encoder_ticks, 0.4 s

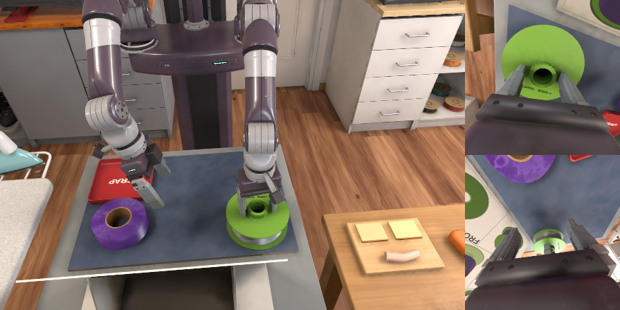R joints -2 52 15 64 24 49 -99, 582 -99 155, 3 31 -95, -100 9 0, 94. L joints -6 69 10 50 0 51 -167, 603 133 78, 0 0 -100, 12 -99 0, 68. Torso joints 745. Base. Camera 1146 38 755, -74 5 -67, 8 100 -2
2022,2634,2215,2781,2323,2607,925,94,1980,2828,2158,2621,2045,2633,146,68,745,0,0,2048

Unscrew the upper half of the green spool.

2022,2635,2215,2780,2322,2608,926,94,1980,2830,2158,2619,2045,2630,146,68,745,0,0,2048
